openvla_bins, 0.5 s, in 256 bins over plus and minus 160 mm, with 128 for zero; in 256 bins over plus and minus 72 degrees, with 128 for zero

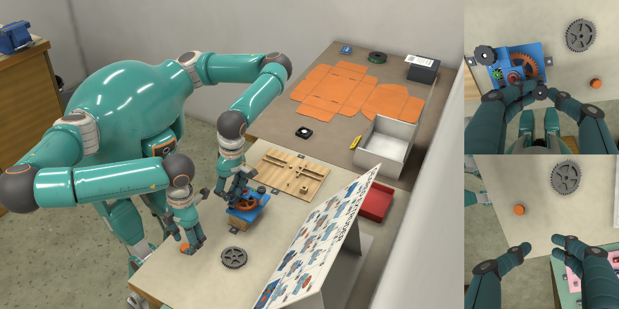R -116 213 1004, -2 77 64, 75 43 -49, 29, tips 0 -24 145, 12 22 146, -12 23 146. L -4 108 1145, -1 77 64, -67 47 -57, 15, tips 0 16 145, 12 -15 146, -12 -16 146. Base. Camera 1783, 1 -77 -64

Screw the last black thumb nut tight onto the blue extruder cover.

128 128 128 128 128 128 60 128 128 128 128 128 128 128 128 128 127 127 129 127 206 193 2 128 128 128 128 128 128 128 128 128 128 128 128
